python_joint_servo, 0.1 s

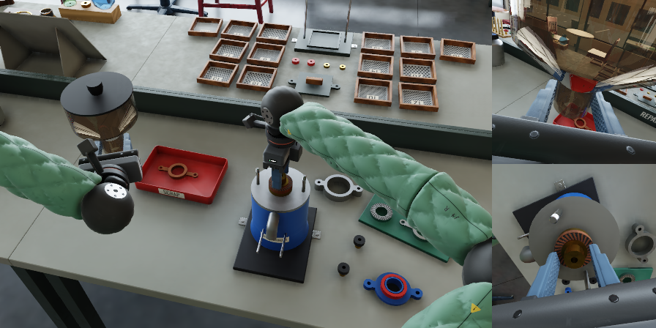R joints 108 37 -103 97 -77 86 151, 813 -144 211, 0 0 -100, 100 -7 0, 42. L joints 133 36 -121 137 -138 109 -58, 668 180 371, 86 48 -16, 49 -87 0, 47. Torso joints 506. Base. Camera 103 -318 1016, 65 24 -72, 31 -95 -4
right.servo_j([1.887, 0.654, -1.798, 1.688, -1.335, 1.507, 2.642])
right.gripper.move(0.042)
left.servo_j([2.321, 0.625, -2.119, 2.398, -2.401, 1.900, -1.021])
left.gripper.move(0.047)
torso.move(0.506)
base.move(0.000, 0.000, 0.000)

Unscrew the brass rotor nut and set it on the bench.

right.servo_j([1.886, 0.654, -1.797, 1.687, -1.335, 1.508, 2.632])
right.gripper.move(0.002)
left.servo_j([2.321, 0.625, -2.120, 2.397, -2.402, 1.901, -1.021])
left.gripper.move(0.037)
